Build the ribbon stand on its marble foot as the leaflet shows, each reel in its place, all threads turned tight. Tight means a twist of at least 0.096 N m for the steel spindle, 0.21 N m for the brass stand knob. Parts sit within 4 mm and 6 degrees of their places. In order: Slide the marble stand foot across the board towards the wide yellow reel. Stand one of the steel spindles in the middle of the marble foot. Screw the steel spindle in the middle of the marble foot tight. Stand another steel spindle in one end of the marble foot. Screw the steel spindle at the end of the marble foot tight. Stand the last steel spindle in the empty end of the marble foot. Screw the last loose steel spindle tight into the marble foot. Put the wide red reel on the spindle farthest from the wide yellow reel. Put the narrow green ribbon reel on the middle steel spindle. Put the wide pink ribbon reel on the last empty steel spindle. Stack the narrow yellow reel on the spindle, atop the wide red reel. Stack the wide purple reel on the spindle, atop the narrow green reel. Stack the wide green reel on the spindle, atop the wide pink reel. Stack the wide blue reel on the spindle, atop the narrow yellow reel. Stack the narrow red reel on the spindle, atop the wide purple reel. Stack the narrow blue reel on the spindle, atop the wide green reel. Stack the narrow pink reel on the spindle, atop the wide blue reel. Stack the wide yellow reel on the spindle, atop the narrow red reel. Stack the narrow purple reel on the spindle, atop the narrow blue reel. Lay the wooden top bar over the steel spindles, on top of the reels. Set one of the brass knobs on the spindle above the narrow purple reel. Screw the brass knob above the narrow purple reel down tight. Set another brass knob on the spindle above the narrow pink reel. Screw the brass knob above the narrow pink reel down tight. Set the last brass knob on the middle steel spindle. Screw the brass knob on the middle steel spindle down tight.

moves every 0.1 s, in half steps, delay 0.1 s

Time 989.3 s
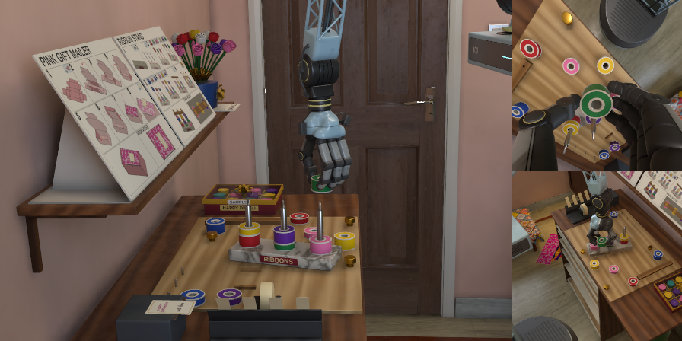C515 R538620685501600497556497417051t500461676i530527678m500535679r470528678e562442656

R484488403e532500412
R487498421e523508432
R494510450e508514461
R496518475e496516486
R496516491t500505499e493510500
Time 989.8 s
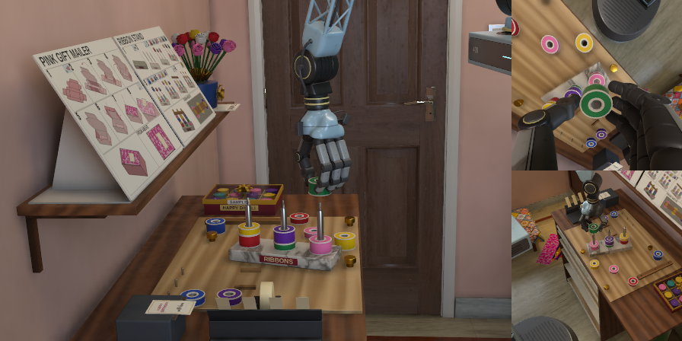C515 R535617663502600498556497417051t500461676i530528678m500535679r470528678e570442635

R499506497m500492498e496504502
Re498498503
R502498501
R499502502
R497514501498500499500
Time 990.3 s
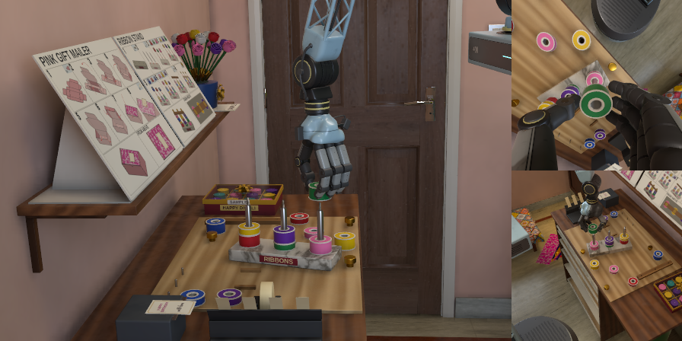C515 R534619661502600498556497417051t500461676i530528678m500535679r470528678e569444635

R497526501497500498500
R499540502
R500550500
R500560500
R500566500
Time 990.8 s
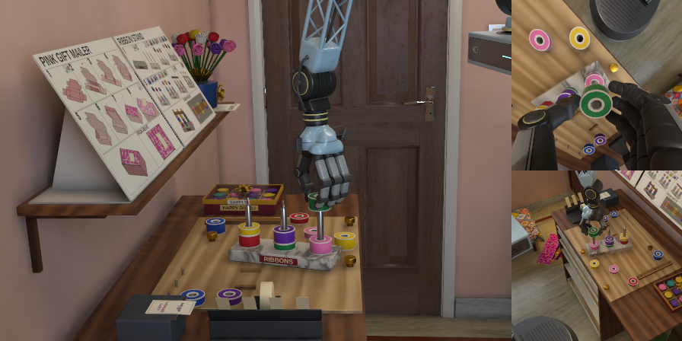C515 R534627662503600496556495418051t500461676i530528678m500535679r470528678e564450637

R500566500e463548536
R500560500e466542538
R502546501e475534527
R500530500
R500514500
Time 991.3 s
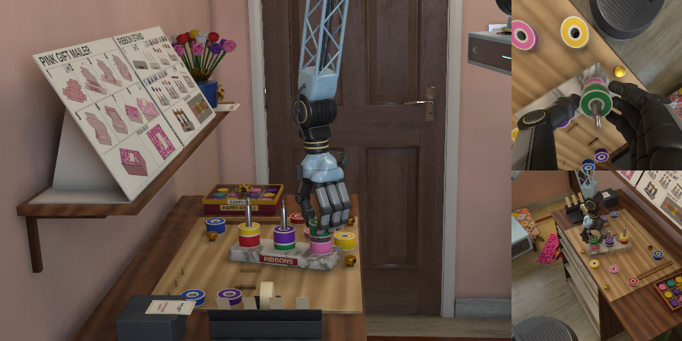C515 R534643662503600496556495418051t500461676i530528678m500535679r470528678e555463643

hold
hold
hold
R500500500t500504500i500499500m500494499
R500502500t500501500i500499500m500498500
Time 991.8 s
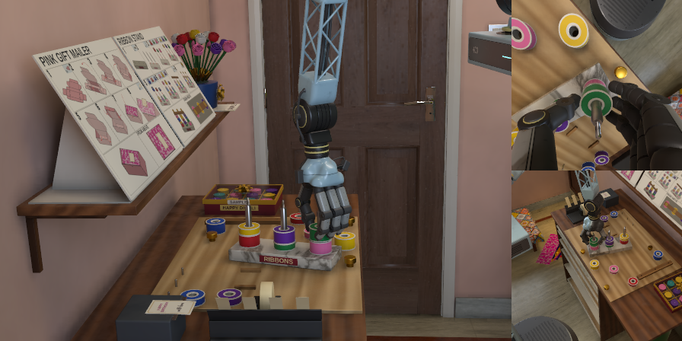C515 R534645661503600496556495418051t500461676i530528678m500535679r470528678e554464645

R500500500t500499500i500501500m500501500
R500494500r500501500
R500478500t500499500i500502500m500501500r500502500
R500458500t500499500i500502500
R500428500t500497500i500504500m500503500r500504500
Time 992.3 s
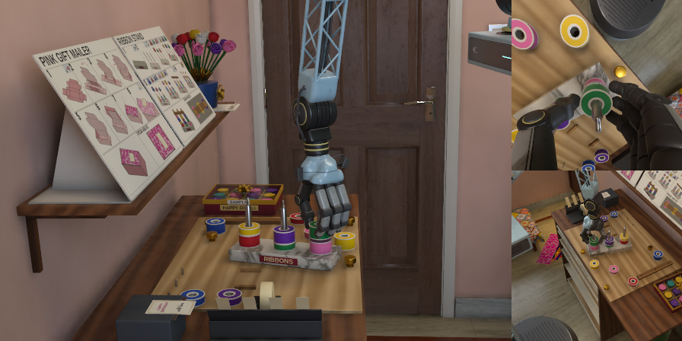C515 R534642661503600496556495418054t500459676i530529678m500536679r470529678e555463644

R498406503t500493500i500509500m500506499r500509500
R494404515498500503500t500491500i500514500m500509499r500515500
R484418532496498507500t500489500i500515500m500510499r500516500
R467448562493498512500t500488500i500514500m500511500r500514500e506460554
R452478583489496515500t500488500i500513500m500511500r500512500e486492561
